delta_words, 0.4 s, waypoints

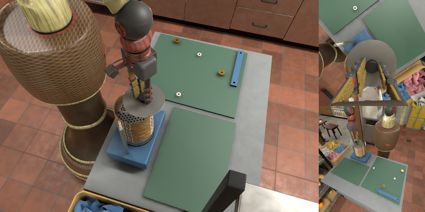R -50 646 458, 2 100 0, 63 -2 -78, 29. Base. Camera 959, 0 84 54, 100 0 0

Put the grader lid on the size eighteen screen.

R left 38 down 22 away 5 tipleft 1 close 29 B500500500
